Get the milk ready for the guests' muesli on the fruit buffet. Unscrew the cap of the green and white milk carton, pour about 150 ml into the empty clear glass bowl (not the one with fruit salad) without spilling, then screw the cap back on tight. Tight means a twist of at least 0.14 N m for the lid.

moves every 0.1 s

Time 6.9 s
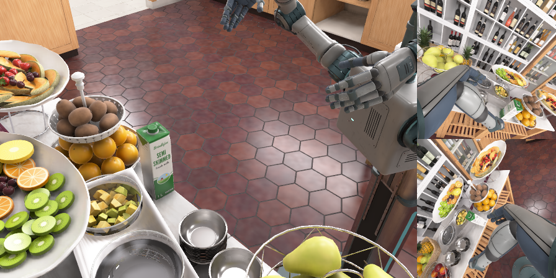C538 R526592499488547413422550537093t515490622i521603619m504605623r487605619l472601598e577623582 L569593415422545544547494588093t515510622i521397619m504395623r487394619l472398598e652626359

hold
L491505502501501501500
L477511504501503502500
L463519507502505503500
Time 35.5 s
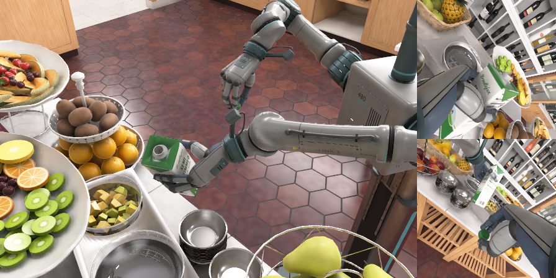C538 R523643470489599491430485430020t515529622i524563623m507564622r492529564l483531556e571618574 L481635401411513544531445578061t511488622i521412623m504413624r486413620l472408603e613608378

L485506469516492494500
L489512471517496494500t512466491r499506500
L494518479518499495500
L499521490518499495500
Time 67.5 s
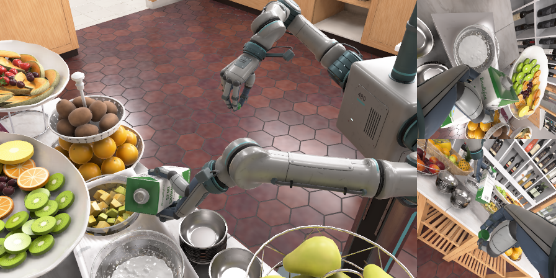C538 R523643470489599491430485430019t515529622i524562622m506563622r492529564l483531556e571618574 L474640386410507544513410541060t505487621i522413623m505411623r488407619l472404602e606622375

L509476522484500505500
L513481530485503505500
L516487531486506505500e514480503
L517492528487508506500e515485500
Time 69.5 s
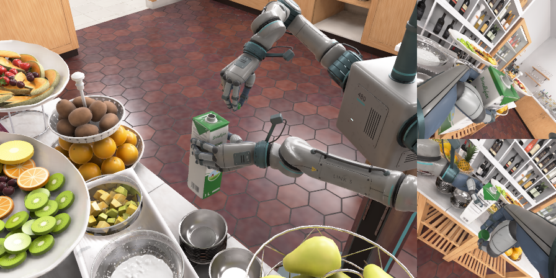C538 R523643470489599490430485430019t515529622i524562622m506564622r492529564l483531556e571618574 L504647437444516581582501557060t508488622i521413623m504413623r488410620l472406603e620630363

L502500502
hold
hold
Lt505464490m501515498r501504500l500502501
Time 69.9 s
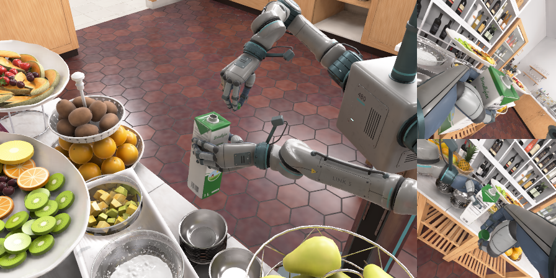C538 R523643470489599490430485430019t514529622i524562622m506564622r492529564l483531556e571618574 L504647437444517582583502556060t508489622i521414623m504413623r487410619l472408603e620630363

hold
L501499500
Rt503517495m500493498 L500500500
hold
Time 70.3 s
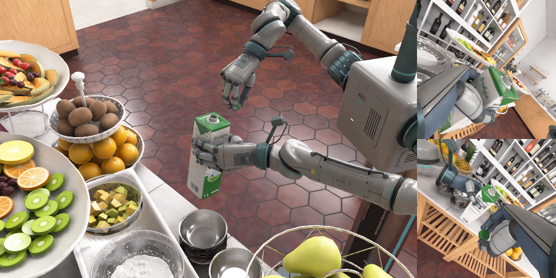C538 R523643470489599490430485430020t514529622i524562622m506564622r492529564l483531556e571618574 L504648437444517581583502556060t507489622i521414623m504413623r488411619l472408603e620630363

hold
Lt504464490m501514498
hold
Rt502515495m500494498
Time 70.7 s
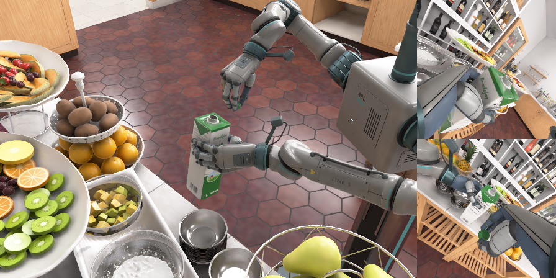C538 R523643470489599490430485430020t515529622i524562622m507564622r492529564l483531556e571618574 L504648437444517582583502556060t506489622i521414623m504413623r488410619l472408603e620631363

Ri498491498
hold
Rt502514496m499495498
Ri499491498
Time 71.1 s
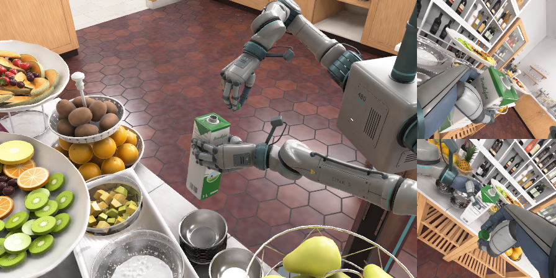C538 R523643470489599490430485430020t515529622i523563623m507564622r492529564l483531556e571618574 L504648437444517582583502556060t506489621i521414623m504413623r488410619l472408603e620630363

Rt502513496
Ri499492498
Rt502512496
Ri499493498m500496498
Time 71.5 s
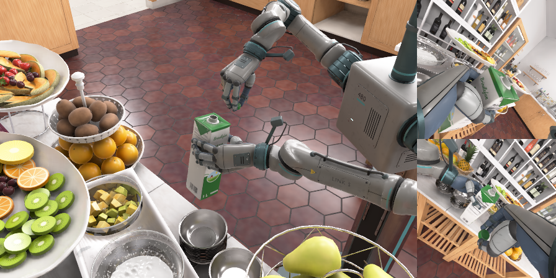C538 R523643470489599490430485430020t515529622i524562623m506564622r492529564l483531556e571618574 L504648437444517582583502556060t506489621i521414623m504413623r488410619l472408603e620630363

hold
Rt501513496i499492498m500495498
Rt501515495i498490497m500494497
Rt501517494i498489497m500493497
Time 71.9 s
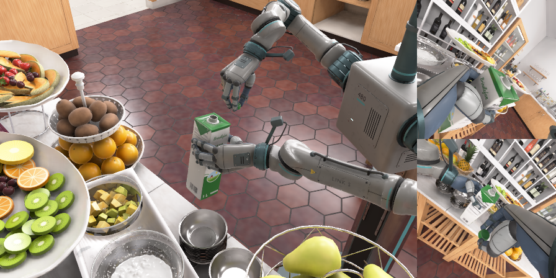C538 R523643470489599490430485430020t515529622i524562623m506564622r492529564l483531556e571618574 L504648437444517582583502556060t506489621i521414623m504413623r488410619l472408603e620630363

Rt502518494i498488497m500492497 Li501515500r499504500
Rt502519493
hold
Rt502519494
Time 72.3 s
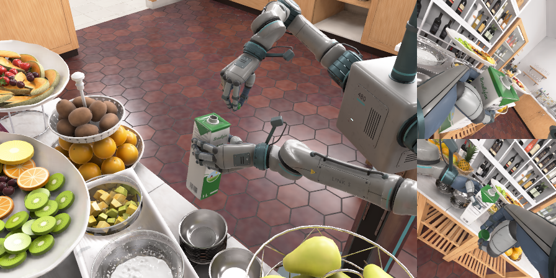C538 R523643470489599490430485430019t515529622i524562623m506564622r492529564l483531556e571618574 L504648437444517582583502556060t506489621i521415623m504413623r487410619l472408603e620630363

hold
Rt502517494
hold
Rt503516495i498490497m500493498
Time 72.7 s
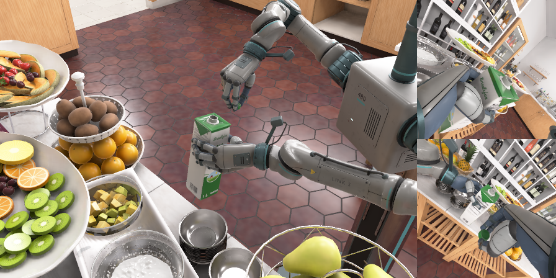C538 R523643470489599490430485430019t514529622i524562623m506564622r492529564l483531556e571618574 L504648437444517582583502556060t506489621i521415623m504413623r487410619l472408603e620630363

hold
Rt502515496
Rm500494498
hold
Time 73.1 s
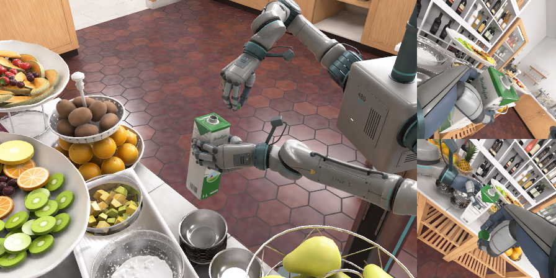C538 R523643470489599490430485430020t515528622i523562622m506563622r492529564l483531556e571618574 L504648437444517582583502556060t506489621i521415623m504413623r487410619l472408603e620630363

Ri499491498
Rt502515495i499492498m500495498
hold
Rt502513496
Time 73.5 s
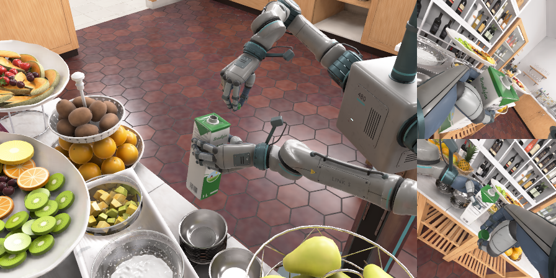C538 R523643470489599490430485430020t515529622i524562623m506564622r492529564l483531556e571618574 L504648437444517582583502556060t506489621i521415623m504413623r487410619l472408603e620630363

Ri498492498m500495498
hold
hold
hold
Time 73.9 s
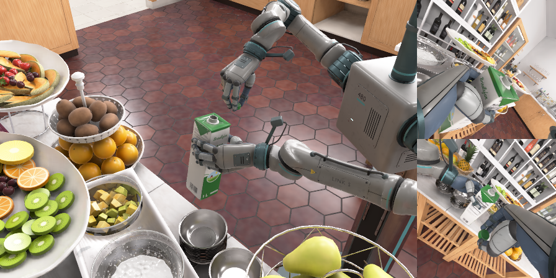C538 R523643470489599490430485430020t515528622i523563623m506564622r492529564l483531556e571618574 L504648437444517582583502556060t506489621i521415623m504413623r487410619l472408603e620630363

Li500514500r501505500l501501500
hold
hold
hold
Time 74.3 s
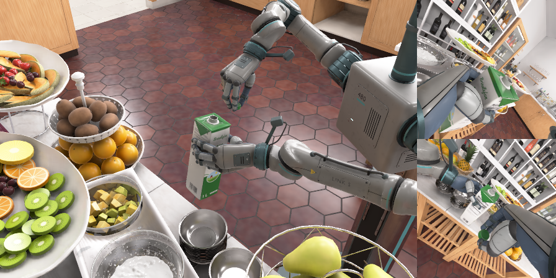C538 R523643470489599490430485430020t515528622i523563623m506564622r492529564l483531556e571618574 L504648437444517582583502556060t506489621i521415623m504413623r488410619l472408603e620630363

hold
hold
hold
hold
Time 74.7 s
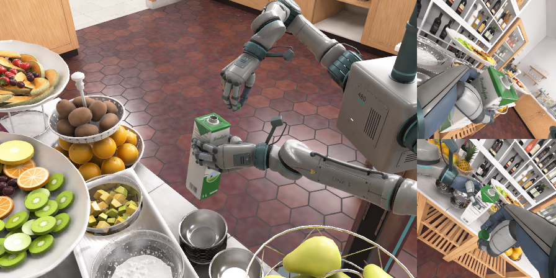C538 R523643470489599490430485430020t515528622i523563623m506564622r492529564l483531556e571618574 L504648437444517582583502556060t506489621i521415623m504413623r488410619l472408603e620630363

hold
hold
hold
hold
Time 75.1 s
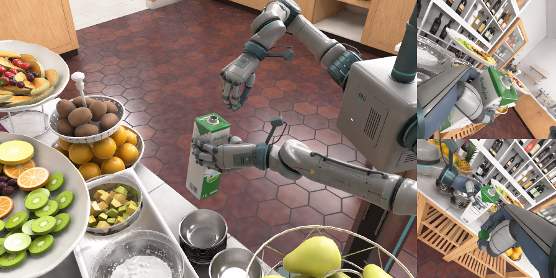C538 R523643470489599490430485430020t515528622i523563623m506564622r492529564l483531556e571618574 L504648437444517582583502556060t506489621i521415623m504413623r488410619l472408603e620630363

hold
hold
hold
Lt506464490l499500500
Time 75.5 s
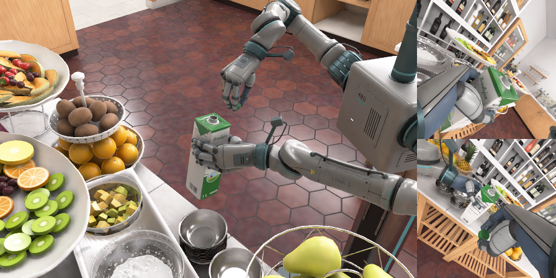C538 R523643470489599490430485430020t515528622i523563623m506564622r492529564l483531556e571618574 L504648437444517582583502556060t506489621i521415623m504413623r488410619l472408603e620630363

hold
hold
hold
hold
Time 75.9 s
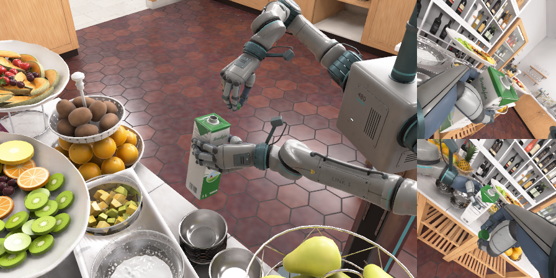C538 R523643470489599490430485430020t515528622i523563623m506564622r492529564l483531556e571618574 L504648437444517582583502556060t506488621i521415623m504413623r488410619l471407603e620630363

hold
hold
hold
hold
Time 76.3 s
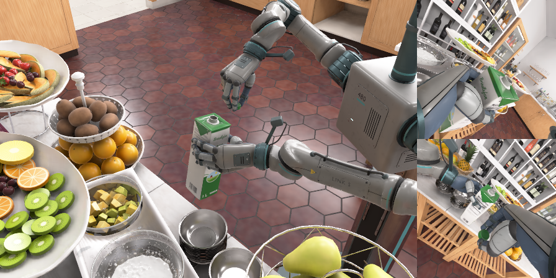C538 R523643470489599490430485430020t515528622i523563623m506564622r492529564l483531556e571618574 L504648437444517582583502556060t506488621i521415623m504413623r488410619l471407603e620630363

hold
hold
L504505507500503500500
Rt500513496i499492498 L506513514500506499500
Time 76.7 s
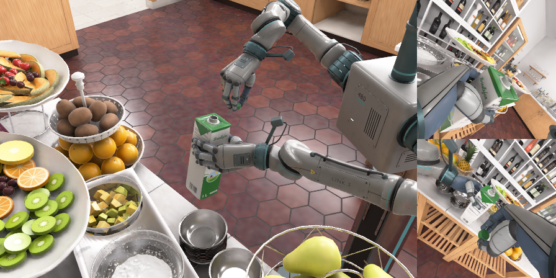C538 R523643470489599490430485430020t515528622i523563623m506564622r492529564l483531556e571618574 L505649438446517582584501555060t505488621i521415623m504413623r488410619l472407603e620631363

L508520520500507498500
L509523523500508498500
L511527525500509498500
R501501499 L511528525500510498500
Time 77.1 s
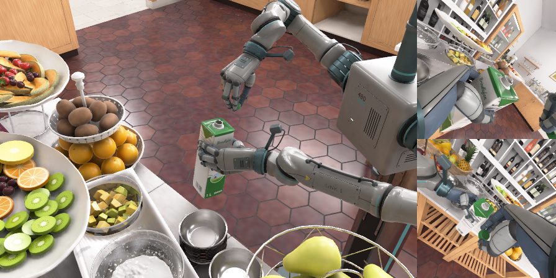C538 R523643471489599490430485430020t514529622i524562623m507564622r492529564l483531556e571618574 L508659448457518588590498544060t505488621i521415623m504413623r488410619l471407603e616637363

R499506496 L512527526499510499500
R497513493 L513526525498510500500
R496515491t503513496 L513522522498508500500
R496514490 L511518519499507500500
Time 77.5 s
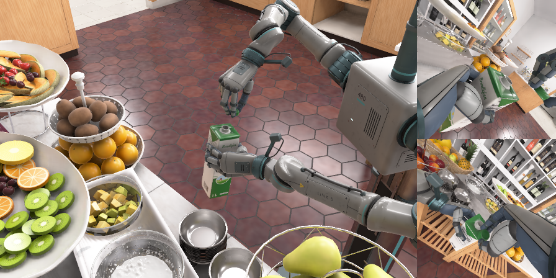C538 R522648468489599491430485430020t514529622i524562623m507564622r492529564l483531556e569619572 L514671459469520593595498532060t505488621i521415623m504413623r488410619l471407603e612645364

R497512493e493504495 L509513514499506501500t508464490m500515498l501501500
R498509495 L506509509499504501500
L504504505l501500500
L502500502l500496499
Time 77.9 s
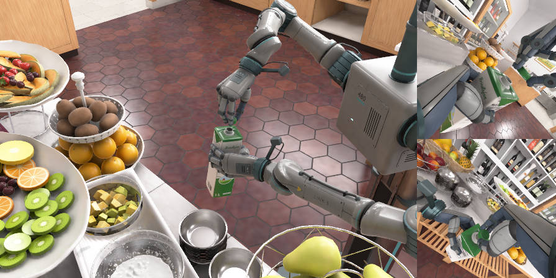C538 R521652465489599491430485430020t515529622i524562623m507564622r492529564l483531556e567620570 L516676463475521595597499526060t506488621i521414623m504412623r488410619l472407603e611650365

Ll500498499
Ll500501500
R501500500 Ll499500500
Ll499497499
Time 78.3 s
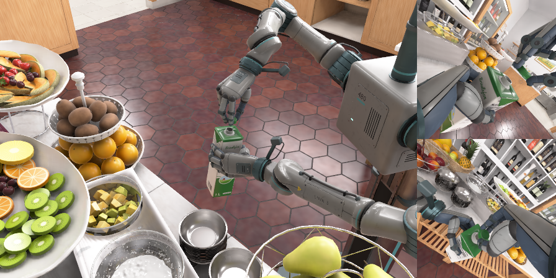C538 R521652465489599490430485430020t515529622i524562623m507564622r492529564l483531556e567620571 L516676463475521595597499526060t506488621i521414623m504412623r488410619l472406602e611650365

hold
hold
Ll500501500
hold
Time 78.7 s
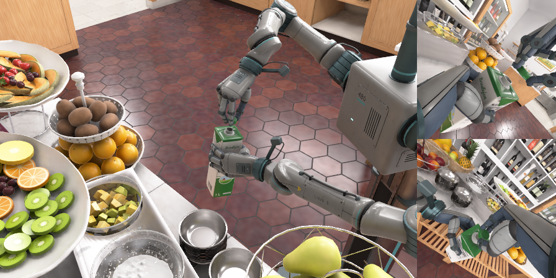C538 R521652465489599490430485430020t515529622i524562623m507564622r492529564l483531556e567620571 L516676463475521595597499526060t506488621i521414623m504412623r488410619l471403601e611650365

Rm499494498
Ll500497498
hold
hold
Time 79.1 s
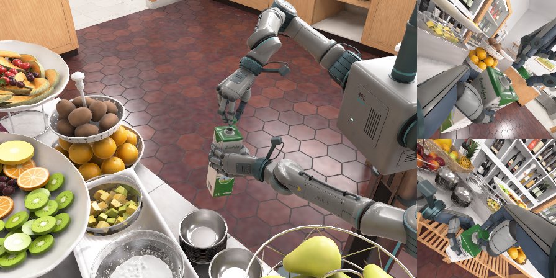C538 R521652465489599490430485430020t515529622i524562623m506564622r492529564l483531556e567620571 L516676463475521595597499526060t506488621i521414623m504412623r488410619l472402600e611650365

R500502499501500500500
R498506497502500500500
R498509496503500501500
R498510497
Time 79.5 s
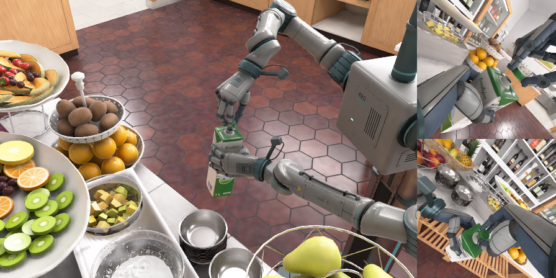C538 R520654464488599493430487430020t515529622i524562623m506564622r492529564l483531556e566619569 L516676463475521595597499526060t506488621i521414623m504412623r488410619l472401599e611650365

R499509498
R500507499500501500500
R500506500
R500506500
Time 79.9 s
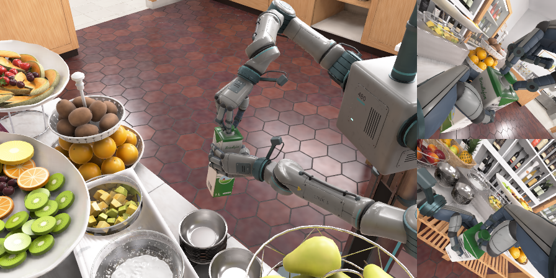C538 R519658464488599494429487430020t515529622i524562623m506564622r492529564l483531556e565620568 L516676463475521595597499526060t506488621i521414623m504412623r488410619l472401599e611650365

R500505500
R500505500t501515495i499491498m500493497l501500501
Rt501518494i498489497m500492497
Rt501521493i498487497m500490496
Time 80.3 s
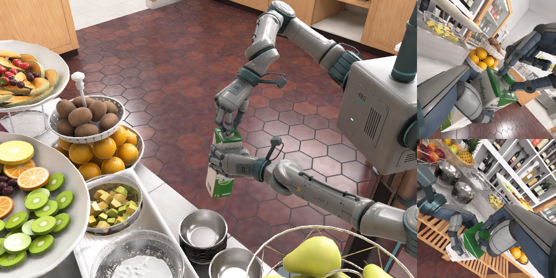C538 R519659464488599494430487430019t516529622i524562623m506563622r492529564l483531556e565620568 L516677463475521595597498526060t504488621i521414623m504412623r488410619l472401599e611650365

Lt510464491r500506501l500499500
hold
Rt501519494i498490497m500492497
Rt501516495i498491498m500493497
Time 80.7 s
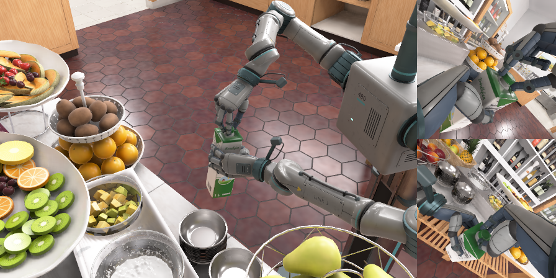C538 R519659464488599494430487430019t515529622i524561623m506563622r492529564l483531556e565620568 L516676463475521595597498526060t504488621i521414623m504412623r487410620l472400599e611650365

Rt501514496i498492498m500494498 Lt512464491r500504500
Rt501513496i498493498m500495498
hold
hold
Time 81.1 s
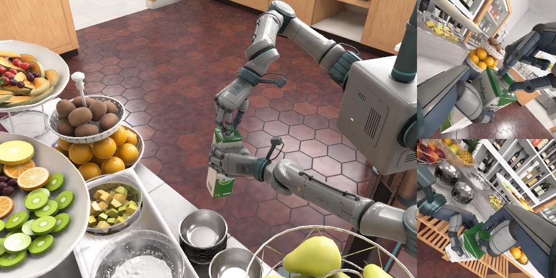C538 R519659464488599494430487430019t515528622i524562623m506563622r492529564l483531556e565620568 L516676463475521595597499526060t505488621i521414623m504412623r487410619l472400599e611650365

Rt501515496
hold
Rt502516495i499492498m500494498
hold
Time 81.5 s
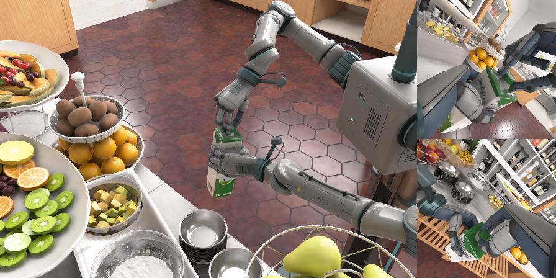C538 R519659464488599494430487430019t514528622i524562623m506563622r492529564l483531556e565620568 L516676463475521595597499526060t505488621i521414623m504412623r487410619l472400599e611650365

R501503501500503500500 L501497499500499500500
R501503502499511499500t502517495i498490498m500492497 L501498500500496500500
R501502502498516499500t502519494i498488497m500491496 L502498500500494501500
R501502502498518499500m500490496 L502497500501493501500
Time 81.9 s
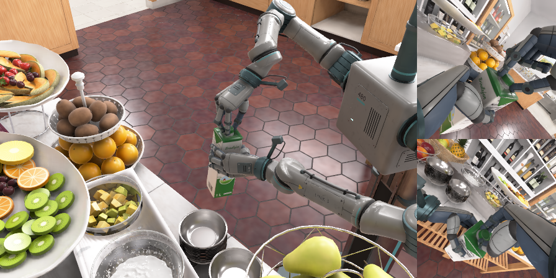C538 R519660464488599494421487441019t514529622i524562623m506564622r492529564l483531556e565618567 L516676463470521593595499531060t506488621i522414623m504412623r487410619l472400599e611649365

R501501502498519499500t502516495i498491498m500492497 L502498500501493500500
R501501502498519499500t504516495 L502499500500494500500i499515500r501505500
R500500501499516499500t504514496i498493498m500493497 L501499500500495500500
Rt503513496 L501498499
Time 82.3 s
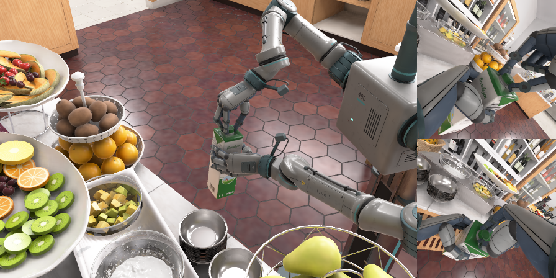C538 R519660465488599494408487463019t514529622i524562623m506564622r492529564l483531556e565614563 L516676464462520590592499539060t506488621i521414623m504413623r487411619l472400599e610649366

R501500500t502509498i499496499m500496499
R501500501500500501500t501510498i499495499
Rt502513496i499494498m499495498
Rt502514496i499493498m499494497
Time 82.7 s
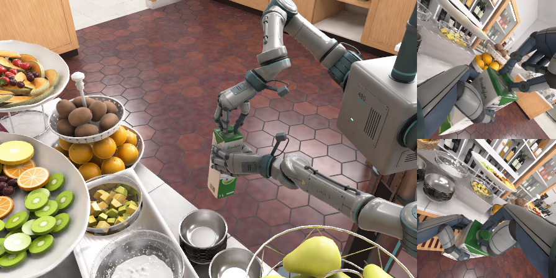C538 R519660465488599494407486465020t515529622i524563623m506564622r492529564l483531556e565613562 L516676463461520590592499540060t506488621i521414623m504413623r487411619l472400599e610649366

hold
Rt502517494i498489497m500491496
Rt503522492i497486497m500488496
Rt503523491i497486496m500488495
